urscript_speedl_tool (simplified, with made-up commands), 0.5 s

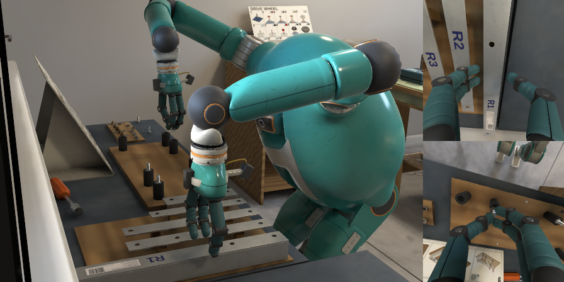R -111 409 1456, 5 100 -1, 63 -4 -78, 0, tips 0 -7 145, 12 10 147, -12 4 145. L -4 441 837, -2 100 3, 37 3 -93, 48, tips 0 33 145, 12 -32 147, -12 -32 146. Base. Camera 504, 0 30 95, 100 -1 0

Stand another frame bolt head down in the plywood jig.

right: speedl(in_tool([-0.001, 0.005, 0.001, 0.00, 0.00, 0.00]), a=5)
right: rq_move(255)
right: set_thumb([0.000, 0.000, 0.000])
right: set_index([0.000, 0.000, 0.000])
right: set_middle([0.000, 0.000, 0.000])
left: speedl(in_tool([0.000, 0.000, 0.000, 0.00, 0.00, 0.00]), a=5)
left: rq_move(158)
left: set_thumb([0.000, 0.000, 0.000])
left: set_index([0.000, 0.000, 0.000])
left: set_middle([0.000, 0.000, 0.000])
set_base([0.000, 0.000, 0.000])
